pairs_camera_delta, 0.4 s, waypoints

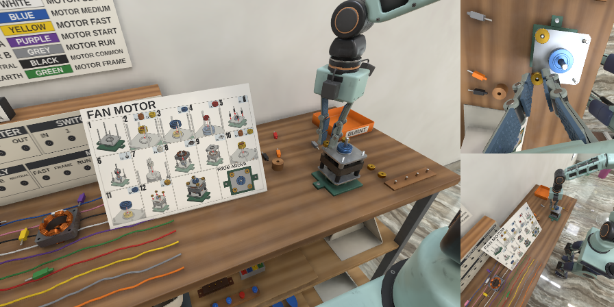R 260 -40 631, 6 81 59, 67 40 -62, 18. Base. Camera 489, -6 -81 -59

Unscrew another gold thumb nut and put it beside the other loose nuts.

position x=+0 y=-17 z=-12 rotation rx=+0.1 ry=+1.8 rz=+1.3 grip=-9 | base forward=+0 left=+0 turn_left=+0.0
